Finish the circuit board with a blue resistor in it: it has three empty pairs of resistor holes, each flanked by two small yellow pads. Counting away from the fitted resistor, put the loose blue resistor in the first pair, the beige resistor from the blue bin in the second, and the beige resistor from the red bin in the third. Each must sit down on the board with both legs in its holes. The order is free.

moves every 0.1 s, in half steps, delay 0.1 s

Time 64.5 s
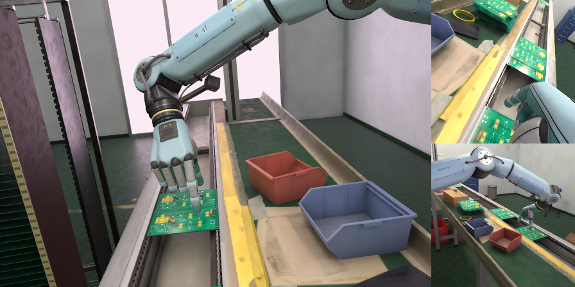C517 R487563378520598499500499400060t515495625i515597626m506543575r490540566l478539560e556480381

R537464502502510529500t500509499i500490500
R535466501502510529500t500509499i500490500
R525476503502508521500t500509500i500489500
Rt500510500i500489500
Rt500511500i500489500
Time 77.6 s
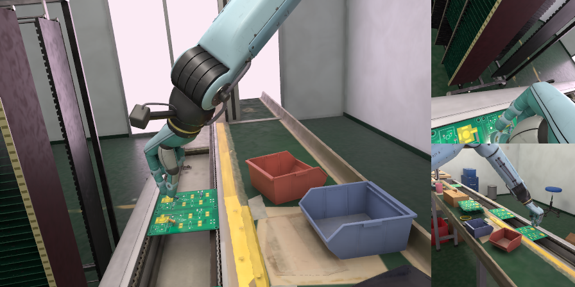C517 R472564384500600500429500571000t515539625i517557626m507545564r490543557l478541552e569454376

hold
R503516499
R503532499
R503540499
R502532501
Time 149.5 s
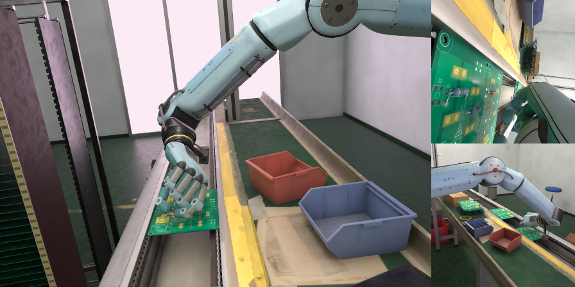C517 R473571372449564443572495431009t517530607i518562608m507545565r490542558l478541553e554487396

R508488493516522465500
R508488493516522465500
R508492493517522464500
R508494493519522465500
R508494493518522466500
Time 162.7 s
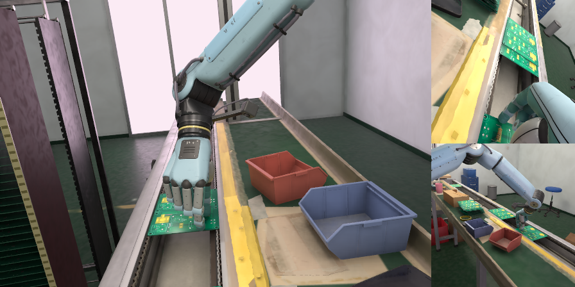C517 R488572370500600500480500402017t514524625i515569625m507544575r490540566l479539560e563467369

hold
hold
R503500499t500505500i500497500
R503498499i500496500
Rt500506500i500495500
Rt500505500i500495500
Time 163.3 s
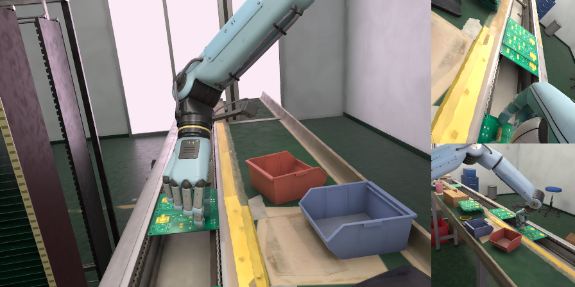C517 R488572370500600500480500402014t515527625i515568626m507544575r490540566l479539560e563467369

Rt500505500i500494500
Rt500505500i501493500
Rt500505500i501492500
Rt500505500i501491499
Rt500505500i501490499
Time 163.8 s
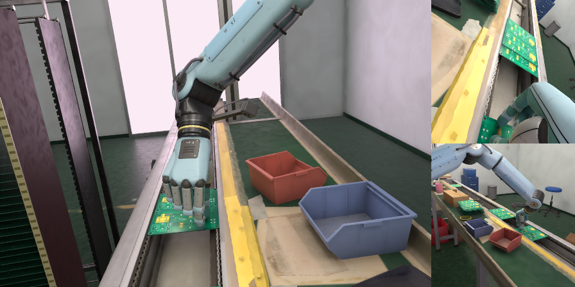C517 R488572370500600500480500402004t515535625i515564627m507544575r490540566l479539560e563467369

R504498502t500505500i501490499
Rt500505500
Rt500505498i501494498m500500499r500500499l500500499
Rt501509496i502490496m500500497r500500497l500500498
Rt501513494i502486494l501500497
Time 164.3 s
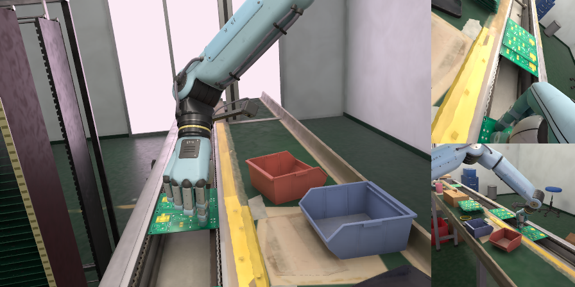C517 R488572370500600500480500402000t515538625i516556627m506544574r490540566l479539560e563467369

Rm500500497r500500497
Rm500500497r500500497l501501497
R500494500t501510497i502490496m500500497r500500497
R500492500t500507498i501494497m500500497r500500497l500500498
R502488501m500500497r500501497l500500498
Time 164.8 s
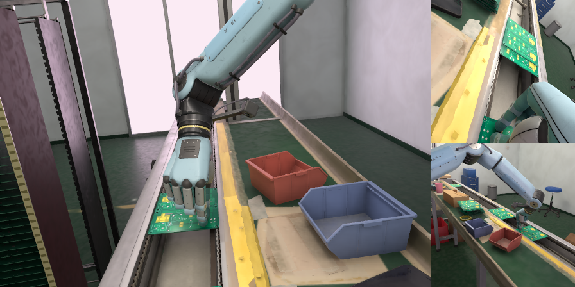C517 R488572370500600500480500402000t515538624i516555626m507544570r490540561l479540555e563467369

R503482499i501494498m500500497l500501498
R503474499
R503464499
R502452501
R502444501
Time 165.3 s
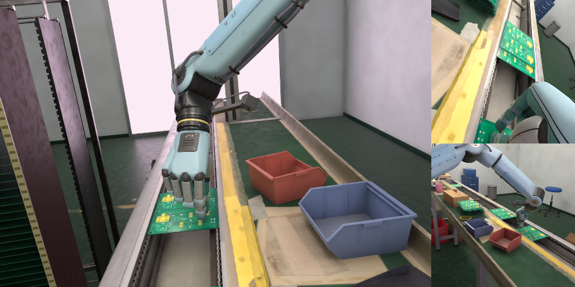C517 R488568370500600500480500402000t515538624i516556626m507544566r490541559l479541553e564465369

R502448501
R503456499
R503468499
R503478499
hold
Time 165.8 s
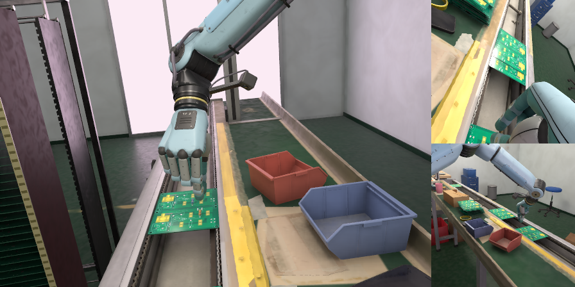C517 R488559370500600500480500402000t515538624i516556626m507544566r490541559l479541553e567459369

hold
hold
hold
R498496504499504506500
R496496509497510512500
R495494515494518522500
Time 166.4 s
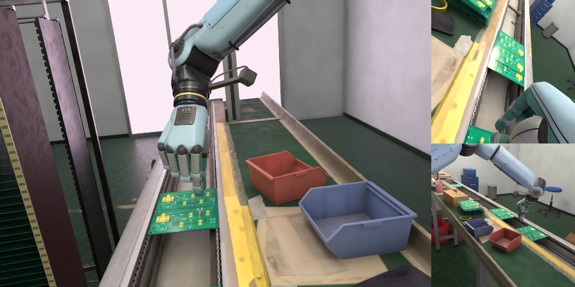C517 R488557370499600500479500402000t515538624i516556626m507544566r490541559l479541553e567459369

R493494521494524528500
R491492524492526532500
R490492526493528534500
R490494526492530536500
R490494526492530536500
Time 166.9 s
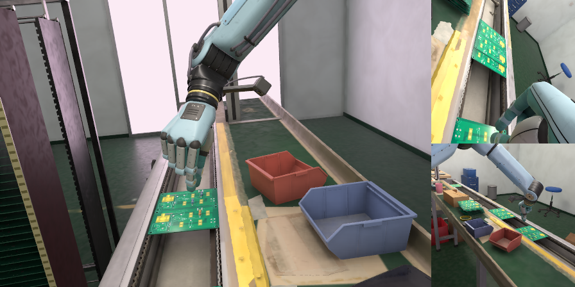C517 R485556374480598496465489407000t515538624i516556626m507544566r490541559l479541553e571452372

R490494526492530536500
R490494526491530533500
R489496524491532533500
R491496520488532530500
R493498515487536523500i501492498r499501500
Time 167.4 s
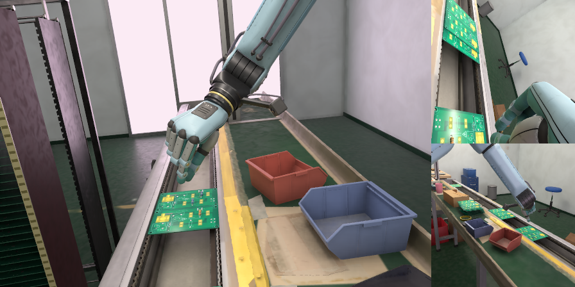C517 R481555379456590497450473418000t515538624i516556626m507544566r490541559l479541553e573447375

R495498511483538514500
R497500507481538509500e501504483
R498500504477540503500
R498502499475540502500
R498500499475540502500
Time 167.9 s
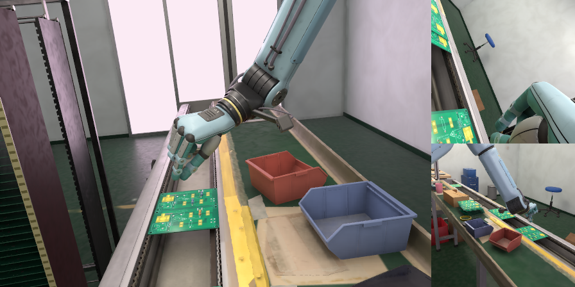C517 R480555382446584500434458438000t515538624i516555626m507544566r490541559l479541553e574447373

R498500499476540500500
R500500500476540500500
R498500499476540500500
R498502499476540500500
R498502499476540500500
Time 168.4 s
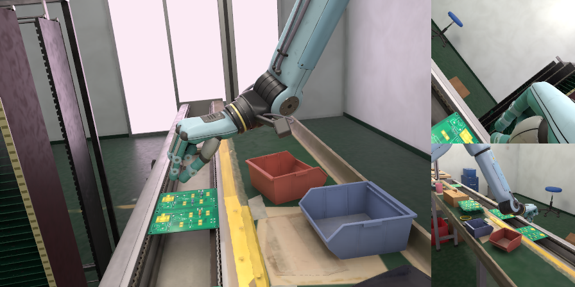C517 R479556382446584500420449468000t515538624i516555626m507544566r490542559l479541553e575447370

R498502499476540500500
R499500497475540502500e506504468
R500500500473540501500
R498500499476540500500
R498500499476540500500
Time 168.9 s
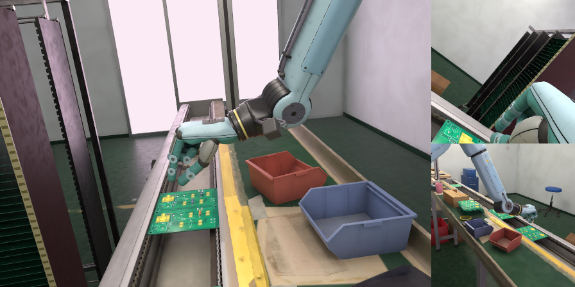C517 R478557382446584500416446502000t515538624i516555626m507544566r490542559l479541553e576448365

R498500499476540500500
R498500499476540500500t501508498m500501499r500501499
R499500502476540500500l500500499
R498500499476540500500e510510459
R498500499477540498500i501492497
